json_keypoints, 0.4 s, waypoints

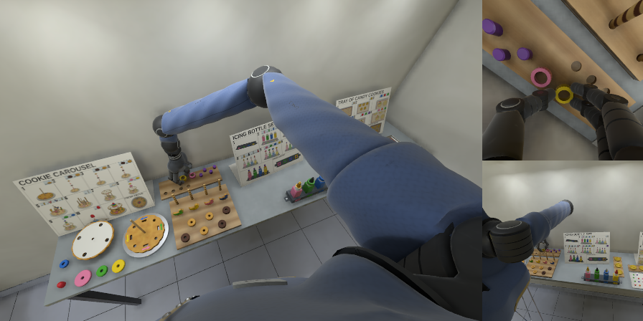R 783 136 36, 3 3 -100, -70 72 0, 25, tips 0 -24 177, 15 23 178, -15 24 179. Base. Head -15 50. Camera 140 -15 884, 61 -17 -77, -26 -97 0
{"arm": {"points": [778.7, 133.1, 156.2, 798.2, 120.0, 36.4, 766.9, 152.2, 36.2], "thumb": [0.0, -23.8, 176.8], "index": [15.2, 23.2, 178.0], "middle": [-15.2, 24.1, 178.7]}, "base": [0.0, 0.0, 0.000], "head": [-0.260, 0.874]}

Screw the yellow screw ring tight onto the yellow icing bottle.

{"arm": {"points": [729.6, 47.2, 246.0, 744.7, 43.5, 126.0, 719.3, 59.5, 126.1], "thumb": [0.0, -14.4, 174.1], "index": [15.2, 18.3, 176.5], "middle": [-15.2, 15.4, 176.6]}, "head": [-0.257, 0.874]}
